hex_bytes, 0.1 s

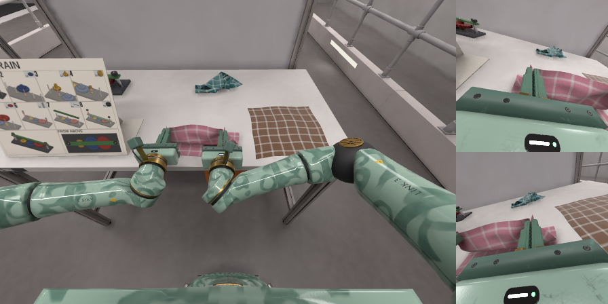R -15 392 376, 1 9 100, 100 -1 -1, 2. L -203 395 390, -1 8 100, 100 -2 1, 2. Base. Head 0 52. Camera 1326, 0 79 62, 100 0 0

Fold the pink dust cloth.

800800800800800800FA4800800800800800800FFF800800800800800
